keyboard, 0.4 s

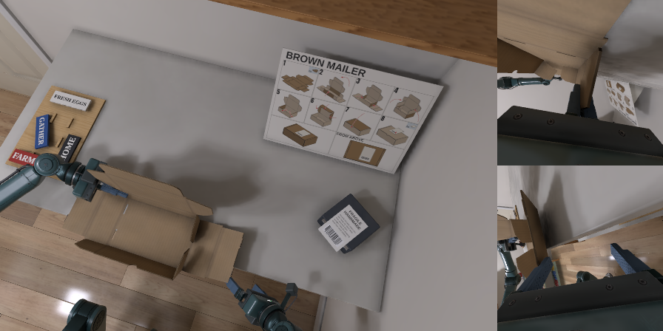R -13 994 25, -52 64 56, 66 72 -21, 109. L -351 933 272, 90 33 -28, 30 2 96, 3. Base. Camera 1792, 0 93 36, 100 0 0

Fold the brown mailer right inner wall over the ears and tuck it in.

R> a22 r52 w19 k5 l13 L> x3
